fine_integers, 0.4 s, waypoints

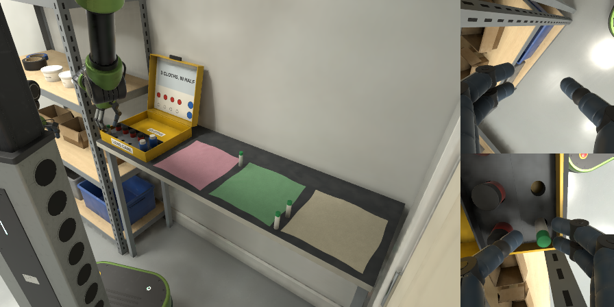R 472 126 71, -6 3 -100, -92 38 7, 31, tips 0 -24 145, 12 23 147, -12 24 146. L 269 251 82, 47 8 -88, -87 -15 -48, 50, tips 0 34 145, 12 -32 147, -12 -32 147. Base. Camera -578 -662 718, 82 19 -54, 24 -97 2
47193,12583,7149,17356,-25808,-919,3070,0,-2421,14503,1152,2326,14665,-1151,2392,14645,26897,25135,8189,-20852,17554,-4457,4955,0,3418,14538,1151,-3248,14673,-1152,-3248,14673,0,0,0

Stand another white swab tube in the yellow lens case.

47181,11945,10693,17185,-25916,-922,3085,0,-2431,14499,1152,2401,14655,-1152,2371,14650,26888,25127,8189,-20841,17548,-4454,4990,0,3443,14542,1152,-3283,14678,-1152,-3283,14678,-12,-9,0
